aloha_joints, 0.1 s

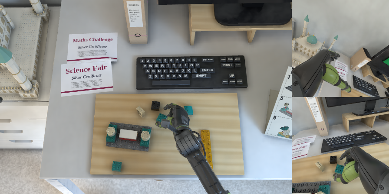R joints 11 34 -29 100 19 -41 77, 527 -170 58, 28 61 -74, 90 -43 -1, 34, tips 15 13 124, 15 80 126, 6 43 74, -10 40 66, -21 39 59. L joints 11 53 19 115 76 -61 68, 498 327 391, 40 -83 -38, -89 -45 6, 96, tips 15 12 123, 21 -106 124, 4 -106 125, -13 -107 122, -28 -104 102. Torso joints 428. Base. Camera 5 -183 1395, 41 5 -91, 2 -100 -5
[0.190, 0.927, 0.333, 2.007, 1.332, -1.067, 1.178, 1.00, 0.015, 0.012, 0.123, 0.021, -0.106, 0.124, 0.004, -0.106, 0.125, -0.013, -0.107, 0.122, -0.028, -0.104, 0.102, 0.201, 0.595, -0.507, 1.739, 0.340, -0.713, 1.344, 0.35, 0.015, 0.013, 0.124, 0.015, 0.080, 0.126, 0.006, 0.043, 0.074, -0.010, 0.040, 0.066, -0.021, 0.039, 0.059, 0.428, 0.000, 0.000, 0.000]

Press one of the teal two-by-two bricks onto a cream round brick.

[0.191, 0.927, 0.332, 2.006, 1.332, -1.067, 1.178, 1.00, 0.015, 0.012, 0.123, 0.021, -0.106, 0.124, 0.004, -0.106, 0.125, -0.013, -0.107, 0.122, -0.028, -0.104, 0.102, 0.198, 0.588, -0.507, 1.734, 0.331, -0.710, 1.345, 0.35, 0.015, 0.013, 0.125, 0.015, 0.080, 0.126, 0.006, 0.043, 0.074, -0.010, 0.040, 0.066, -0.021, 0.039, 0.059, 0.428, 0.000, 0.000, 0.000]
